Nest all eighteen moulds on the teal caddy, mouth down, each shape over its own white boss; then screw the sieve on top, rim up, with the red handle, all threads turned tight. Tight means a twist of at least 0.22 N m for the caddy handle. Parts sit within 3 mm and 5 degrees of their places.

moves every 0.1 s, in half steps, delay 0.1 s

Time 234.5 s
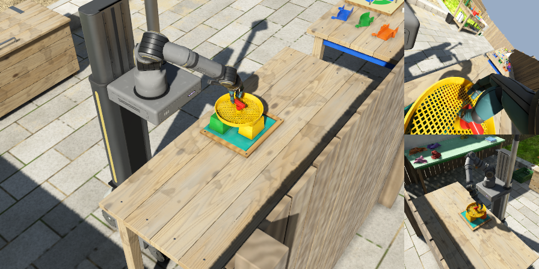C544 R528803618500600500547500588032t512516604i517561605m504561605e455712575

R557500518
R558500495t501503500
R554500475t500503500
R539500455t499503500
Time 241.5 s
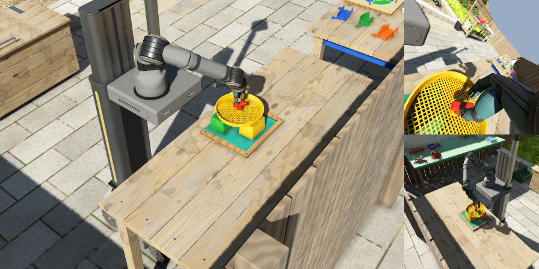C544 R530798611500600500533500594030t512518604i517561605m504561605e456715573

R501500496500462500500
R501502496500468500500
R501516498
R501530498
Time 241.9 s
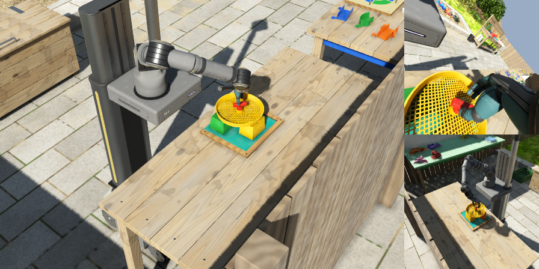C544 R530799610500600500512500599030t512518604i517561605m504561605e460719571

R500530500499508502500
R500520500500524500500
R499508502500536500500
R497502501500542500500
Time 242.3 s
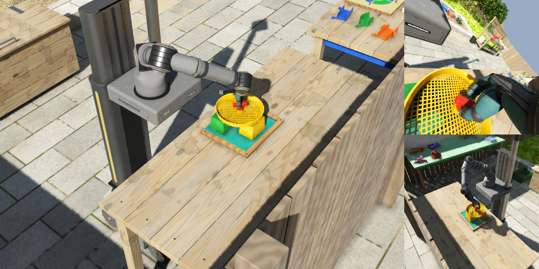C544 R531803610500600500512500599030t512518604i517561605m504561605e462721571

R499500502500544500500
R500500500500548500500
R501500503500570500500
R501500503500596500500
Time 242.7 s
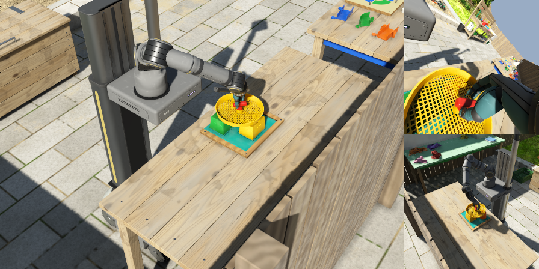C544 R530803610500600500535500594030t512518604i517561605m504561605e458717572

R501500503500616500500
R501500503500626500500t502501500
R502500501500630500500t505502500m499499500
R503502499500630500500t507503500
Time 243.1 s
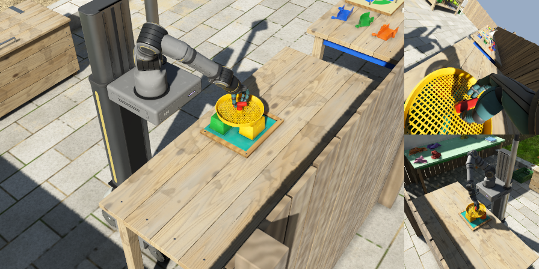C544 R531803611499600500580501560033t508516604i517561605m504562605e454705581

R503500497499624497500t509503500e535436659
R506498495499618497500t510504501m498497500
R504496495499608497500t508505500i500498499m499498499e527476611
R504496495499598497500t508510499i500495499m499496499
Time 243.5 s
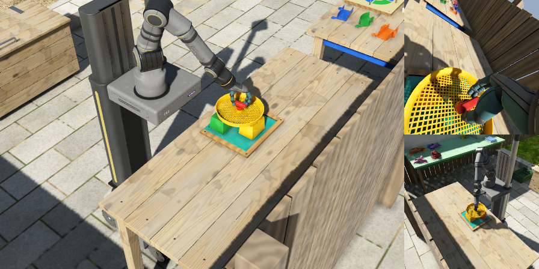C544 R532804612499600501600501497033t506516604i517561605m505563606e459694605

R502498494498590499500t508515497i500492498m499495498
R500498494497586501500t509514498i500494499
R499500496499584502500t509512499i500497500
R501500496499584502500t508510499i500501501m498495499
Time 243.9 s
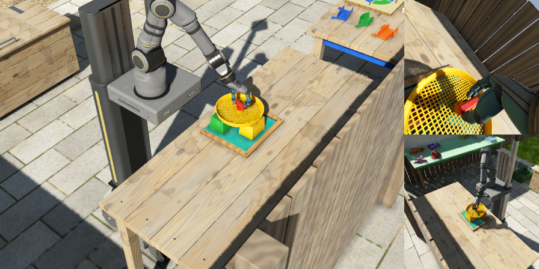C544 R532803611501600500586499449029t505517604i517554604m505563606e462693613

R501500498499582502500t508508500i500503501
R501498496499582502500t509506500i500504501
R499500496500582500500t510504500m498495499
R499500496500584500500i500503500
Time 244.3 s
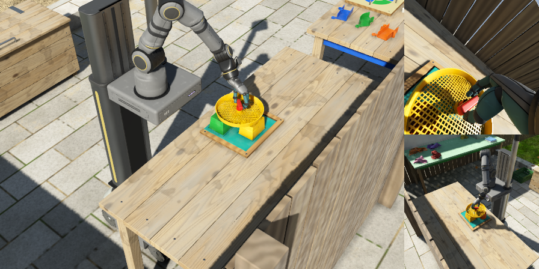C544 R533803611500600500556500417030t503518604i517556605m506564606e469696613

R497500495500584500500t511503501
R497498495501584503500
R495498496501584503500t512504501
R495498496501584503500t512506500i500499500
